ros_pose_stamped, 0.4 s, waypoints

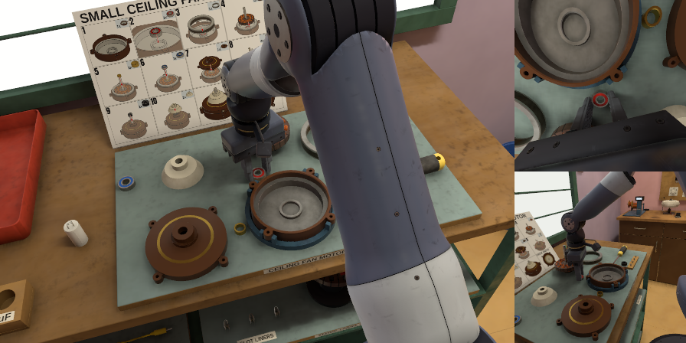R 552 -82 35, 0 -1 -100, 0 100 -1, 30. Base. Camera 22 190 674, 61 -31 -73, -53 -84 -8
pose: {position: {x: 0.5517, y: -0.0815, z: 0.0355}, orientation: {x: 0.000, y: 1.000, z: -0.003, w: 0.002}}
gripper: {position: 0.0304}
base: {forward: 0.0000, left: 0.0000, turn_left: 0.000}

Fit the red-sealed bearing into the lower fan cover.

pose: {position: {x: 0.5517, y: -0.0815, z: 0.0755}, orientation: {x: 0.000, y: 1.000, z: 0.000, w: 0.000}}
gripper: {position: 0.0000}
